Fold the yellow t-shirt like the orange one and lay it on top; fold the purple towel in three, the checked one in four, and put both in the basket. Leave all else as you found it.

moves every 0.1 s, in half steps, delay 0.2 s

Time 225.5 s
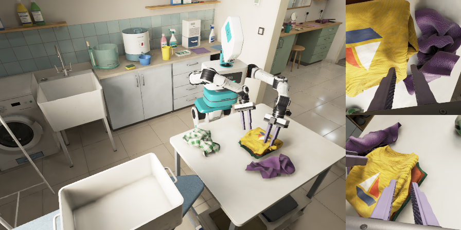C535 R617715516503573432427548548031e549630547 L636714479477591466553482417031e680658572

R499472524 L509472511
R500484516 L504482507
hold
hold
R500500500
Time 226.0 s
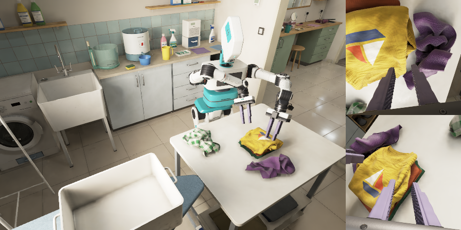C535 R616708523504573432427548548034e549625550 L639706482477591466553482417034e683655574

hold
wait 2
R487496475507492496500 L518492524500494497503
R473492449516482492504 L534482550499486493507
R468492440519476489500 L540478560498484491500e567468543
R470492442519476489506 L539480559498484491510
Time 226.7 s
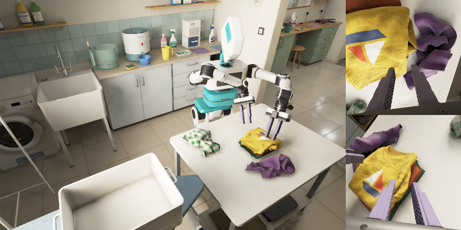C535 R616707521506574433426548547034e545625549 L640706484478591466554482418034e686654575

R470490442519476489500 L542480559499484493500
R470488442518476487500 L542480559499484493504
R468490443517476489503 L540480560501484492500
R468490443518476490505 L539480559501484492503
R468488443518476490500 L539480559501484492500
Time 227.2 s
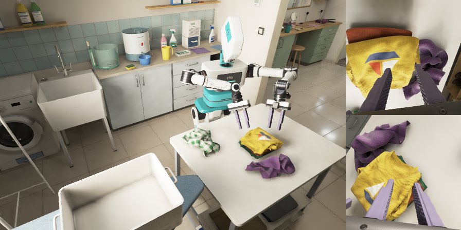C535 R608705507525583450422548540040e516633548 L650700498489591461563476427048e702647587

R471490443516476492500 L540480558501484494500
R479504444503478503500 L535484557498486501500
R494518445489478515500 L529490554498490510504
R501524445483478520500 L527494551496492514500
R499524443484480521500 L524494550496494514500
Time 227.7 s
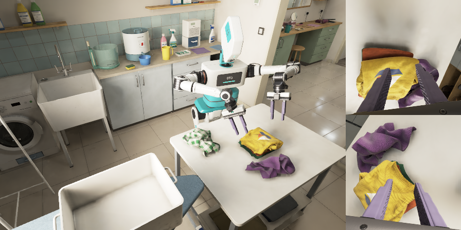C535 R599703490540587471417548529045e507643547 L661694516501591458573471438051e712643598

R499522443484480521500 L524494550497494513500
R499522443483480520503e544502487 L524492550497492513504
R499522443483480520500 L525494549496492514500
R501520442483480520500 L524492550496492514500
R499522443483480520500 L525492552496492514500
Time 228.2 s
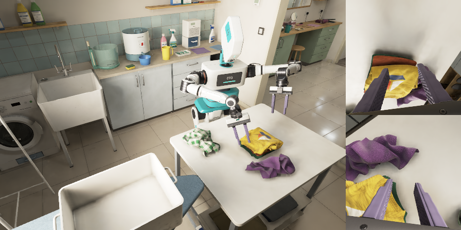C535 R599709474530589466406534505045e518645542 L668692530493589454580478445059e723647615

R499522443481480518500 L525492549497494513503
R499522443483480520500 L525492549497494513500
R501522442483480520500 L525494549496492514500
R501522442483480520500 L527494551496492514500
R499518446483482520500 L523492549496494511500
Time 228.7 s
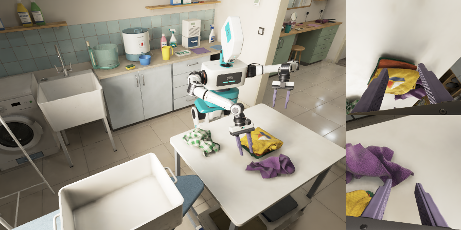C535 R599715460522588458403517484048e530650539 L674690542486586450586485451062e730654634

R502512467489490512500 L513496528498496507500
R501504489 L505498509500498503503
hold
hold
hold
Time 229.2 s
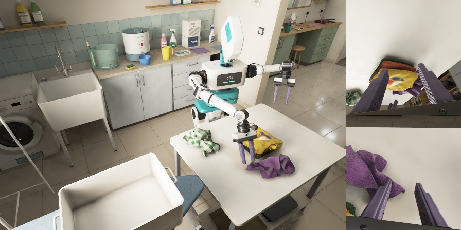C535 R599719448516585450405500469048e539654538 L680689553481582446590492456062e731659648

hold
hold
R507522499
R513542500
R516554500500498500500
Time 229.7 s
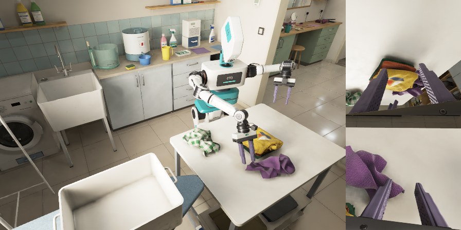C535 R599719448516585450405500469048e539654538 L680689553481582446590492456065e731659648

R514550498
R509540498
R503530500
R497526500
R500524500
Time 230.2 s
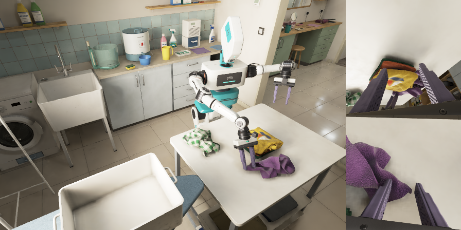C535 R603732448516585450405500469048e543661538 L680689552481582446590492456065e731659648

R500514500
hold
hold
hold
R498508501501500502494
hold
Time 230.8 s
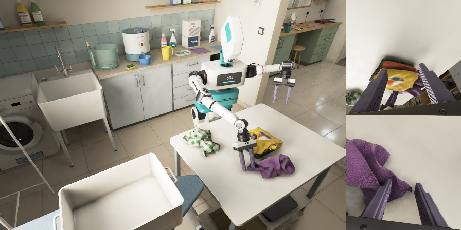C535 R603735448517585449405500469048e543663538 L680689553481582446590492456065e731659648

hold
hold
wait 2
R498508501501500502494
hold
R498508501501500502497
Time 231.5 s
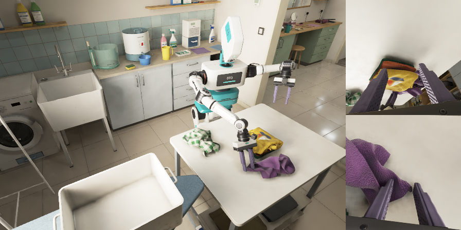C535 R603735448517585450405501469042e543663538 L680689553481582446590492456065e731659648

hold
R497508500500500503496
hold
hold
hold
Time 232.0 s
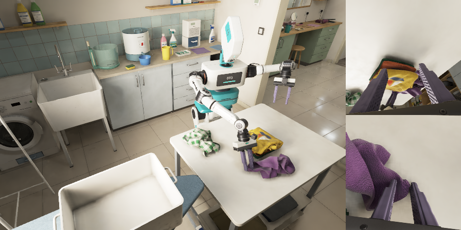C535 R603735448517585449405500469029e543663538 L680689553481582446590492456065e731659648

hold
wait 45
R497506500501500502493
hold
hold
R498506501501500502504
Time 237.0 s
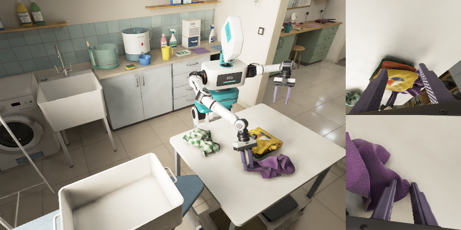C535 R603735448517585449405500469029e543663538 L680689553481582446590492456065e731659648

hold
hold
hold
hold
R498506501500500500497
R498506501500500500496
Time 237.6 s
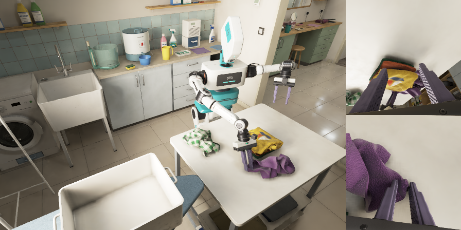C535 R603735448517585450405500469023e543663538 L680689553481582446590492456065e731659648

R498506501501500502509
hold
hold
hold
R498506501500500500493
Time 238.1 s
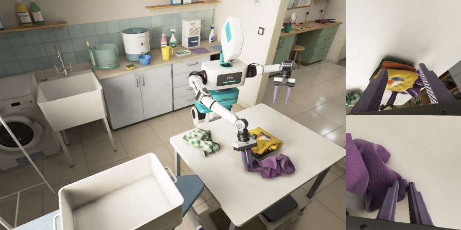C535 R603735448517585450405500469020e543663538 L680689553481582446590492456065e731659648

hold
R498506501501500502500
hold
R498506501501500502492
R498506501501500502492
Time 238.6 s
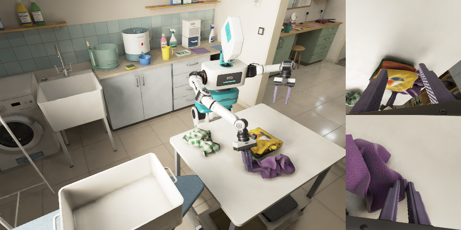C535 R603735448517584449405500469015e542663537 L680689553481582446590492456065e731659648

hold
hold
hold
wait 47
R502478496494500499500
R505448491489498496500
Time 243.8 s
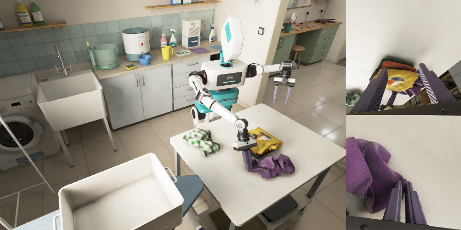C535 R603735448517585450405500469007e543663538 L680689553481582446590492456065e731659648

R508430488485496494500
R511428491485496494500
R509430489486498496500
R509428489485498494500
R508424491484498493500e481458508
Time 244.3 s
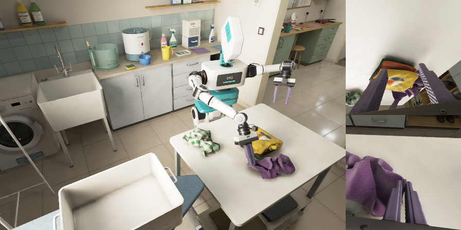C535 R604720446521578441406500466007e538656538 L680689553481582446590492456065e731659648

R508420494481496493500
R510418494481496493500
R509418492481498493500
R509418492481498493500
R508416494480496491500
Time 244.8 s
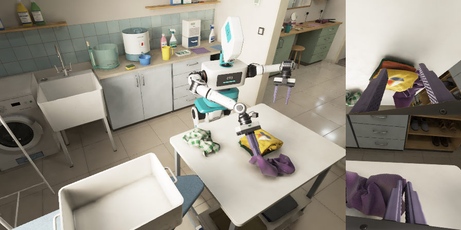C535 R607699443527565429407500464007e533646540 L680689553481582446590492456065e731659648

R508416494480496491500
R509416495481498493500
R510416494481498493500
R509416495480496491500e491474511
R503420497482498491500
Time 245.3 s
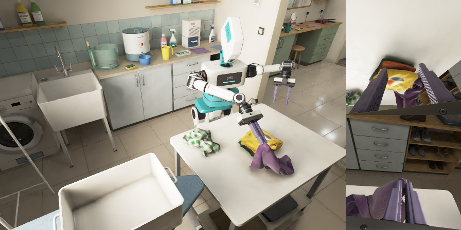C535 R609678442533551420407500462007e528639543 L680689552481582446590492456065e731659648

R498420501482500491500
R498422504481500493500
R497422503482500494500
R498420504484500493500
R498420504484500493500e491482511
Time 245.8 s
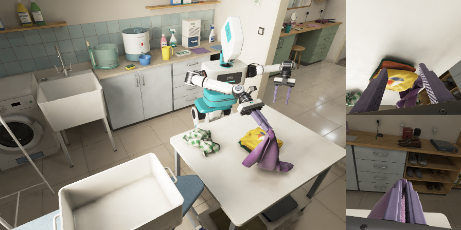C535 R610654442537532413408500461007e525634545 L680689552481582446590492456065e731659648

R497422503484500493500e493482511
R498422504482500491500e494486508
R498422504482500491500e494490508
R498426504484500493500
R500454503489500496500
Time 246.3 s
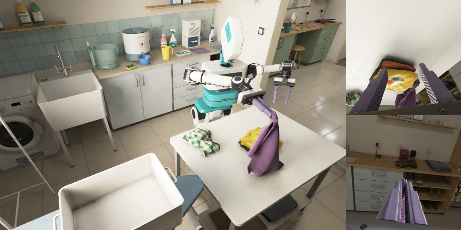C535 R609633443539515409408500461007e522630548 L680689552481582446590492456065e731659648

R500484500
hold
hold
hold
hold
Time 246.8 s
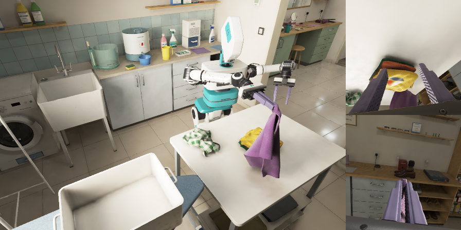C535 R609625443539509408408500461007e522628549 L680689552481582446590492456065e731659648

hold
hold
hold
hold
hold
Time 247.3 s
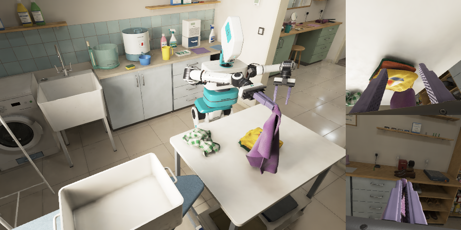C535 R609625443539509408408500461007e522629549 L680689552481582446590492456065e731659648

hold
hold
hold
hold
hold
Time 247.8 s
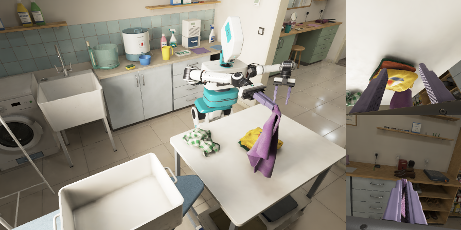C535 R609625443539509408408500461007e522629549 L680689552481582446590492456065e731659648

hold
R492470506499498498500
R484442516496496498500
R480426519496496498500
R483430517497496500500e490470522
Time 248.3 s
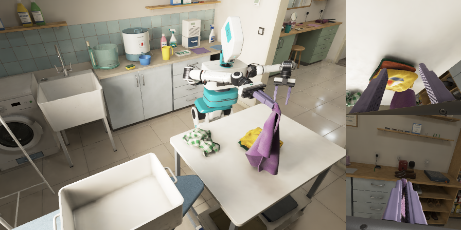C535 R609623443539508409408500460007e522628549 L680689552481582446590492456065e731659648

R483430514496496498500e490472522
R483432517496496498500
R480430517496496498500
R483430517496496498500
R484432518496496498500
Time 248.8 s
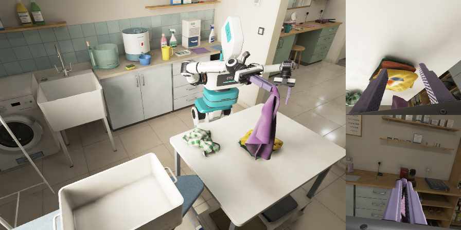C535 R603602449543504410410500457007e518621554 L680689552481582446590492456065e731659648

R484430518496496498500
R482430515497496497500
R483434520497496497500
R483452535497492500500e480488519
R482472554497488500500
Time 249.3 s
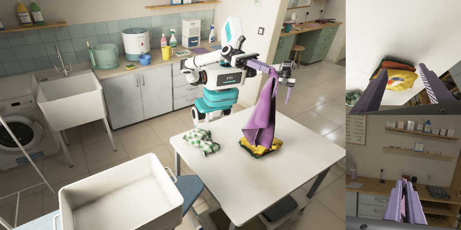C535 R598583453547501412411501453007e517617558 L680689553481582446590492456065e731659648

R480480564499486498500
R482482562500486500500
R483482561500486500500
R483482564500486500500
R483482564500484500500
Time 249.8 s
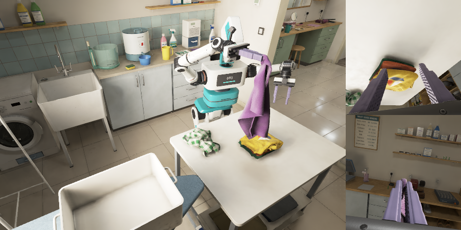C535 R594576467555499416416500445007e507616563 L680689552481582446590492456065e731659648

R483482564501484502500
R482482562500486500500
R483482564500486500500
R494490568501484502500
R506496570503482503500e479504515
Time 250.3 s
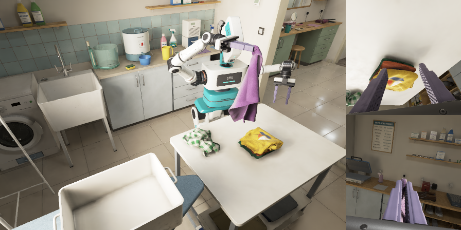C535 R589570486566499425425500434007e497619567 L680689553481582446590492456065e731659648

R509500570504480505500
R511500572504480505500
R508500572503480503500
R509500573503480503500
R508500572504482505500
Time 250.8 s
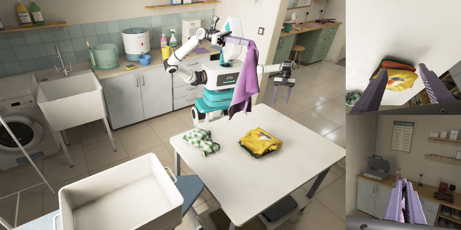C535 R589569503577503436436500423007e491621571 L680689553481582446590492456065e731659648

R511500572504482505500
R509500573503480503500
R507500567503482503500
R503500541501488502500
hold
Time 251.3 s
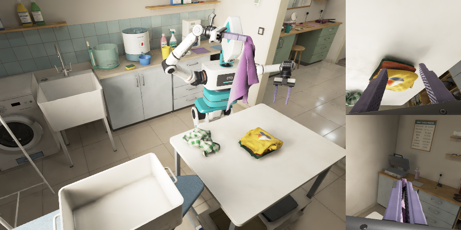C535 R592570523587507450450500413007e488623572 L680689553481582446590492456065e731659648

hold
hold
hold
hold
R500500500501500502500 B500500503
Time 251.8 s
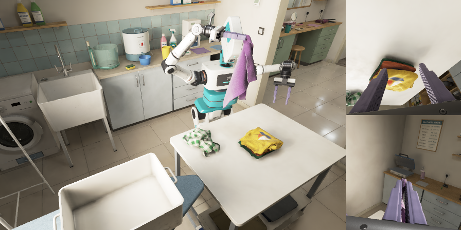C535 R592570528589508455455500411007e488623573 L680689553481582446590492456065e731659648

Re499494506 B500500513
B500500529
R503500500 L501502502 B500500546
B500500558
L501500502 B500500565
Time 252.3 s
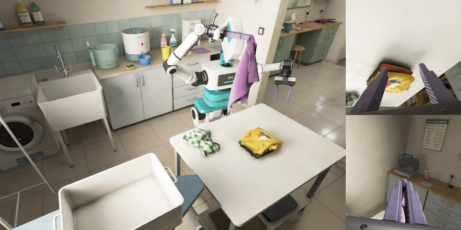C535 R599570528591509460460500408007e491622569 L685689558484582445592492462065e731659654

R501498502 B500500566
B500500562
R500500500 L500500500 B500500553
B500500541
B500500524
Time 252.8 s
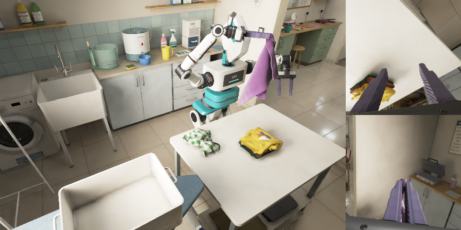C535 R626570533598509483483500402007e511622547 L702689582497582443598492484065e724659686

L499500498
R496500498 L497500497
hold
hold
hold
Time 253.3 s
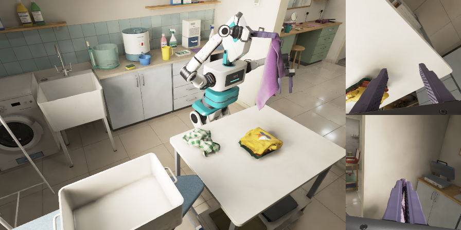C535 R632570535599509489489500401007e518622541 L705689589501582443599492490065e720659696

hold
hold
hold
hold
hold
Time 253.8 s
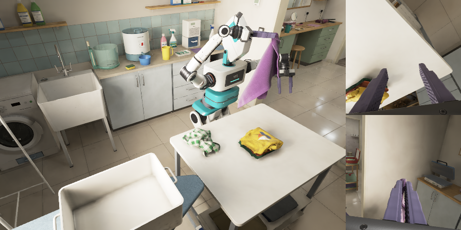C535 R632570535599509489489500401007e518622541 L705689589501582443599492490065e720659696

hold
hold
hold
hold
R516516516500498503500 L510476512488504492508
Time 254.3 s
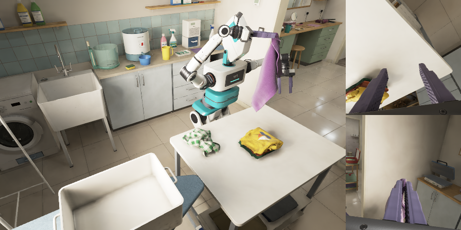C535 R632570535599509489489500401007e518622541 L705689589501582443599492490065e720659696

R530532533499498506500 L521450522475506482516
R539538543501498507500 L526440528469508479500
R537538542501498507500 L526440528471508477525
R536540537501496507500 L525440526472508479500
R536536537501496507500 L520442525473508483500
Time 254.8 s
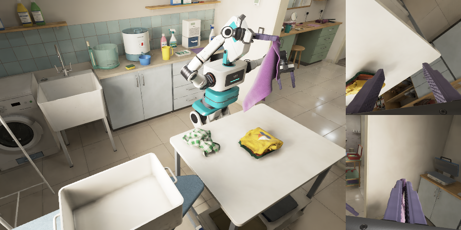C535 R637575541599512490490500401007e519622541 L709680592506572431597480488079e715663706

R532532528501498507500 L508458516477514498500
R529526520499498506500 L495472507482520513504
R527524514501496504500 L490476501484524521500
R527524514501496504500 L490476501485524523500
R527522514e511490504 L488476502485524523500
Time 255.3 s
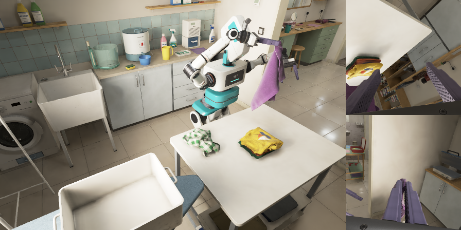C535 R647584549598519492492500400007e523619541 L712668598502554416594471483094e706670718

R526522515500498503500 L488476502485524523504
R526522515500498503500 L490476503485524523500
R527524514501498504500 L490476503484524521500
R527522514501496504500 L490476503484524521500
R526522515500496503500 L488474505487524522505
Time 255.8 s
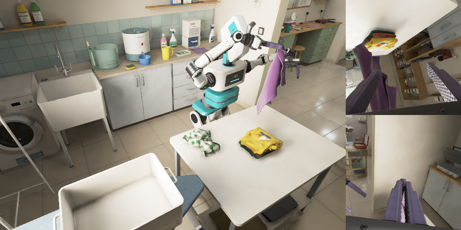C535 R655591553597522494494500400007e527617541 L709660598469538413592489463098e705671719

R527522514500498503500 L488474505487524522500
R524520514500498503500 L491476505485522520500
R515514508500498503500 L495486504490514513500
hold
hold
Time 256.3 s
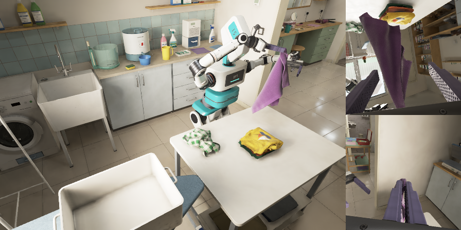C535 R662597557597526497497500400007e532615541 L707654600446518418583500445103e708670716

R498498501 L500500500
hold
hold
hold
hold
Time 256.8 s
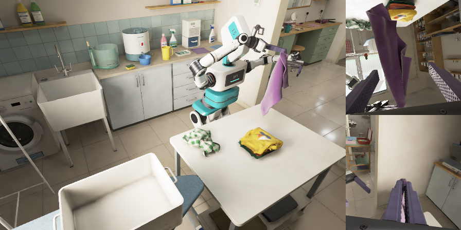C535 R662597557597526497497500400007e532615541 L706654600445517418583500444103e709670715

hold
hold
hold
hold
hold
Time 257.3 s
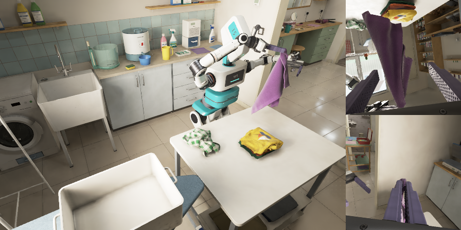C535 R662597557597526497497500400007e532615541 L706654600445517418583500444103e709670715

hold
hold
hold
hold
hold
